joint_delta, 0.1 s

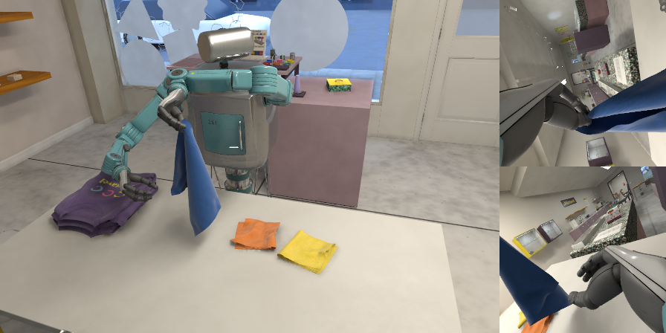R joints 53 34 -45 79 112 -37 18, 602 -73 976, -15 96 -25, 99 15 0, 32, tips 15 23 124, 21 71 125, 4 71 125. L joints 123 8 -95 92 40 -103 32, 594 76 1216, 47 75 -46, -88 43 -19, 0, tips 13 -43 124, 22 -49 125, 4 -48 126. Torso joints 277. Base. Camera 1458 606 1618, -82 -31 -48, -33 94 -4

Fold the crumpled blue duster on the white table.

R515476508459519455465501t500500500i500500500m500499500 L498533506539491540486500t507466481i496523488m501514492 B500500500
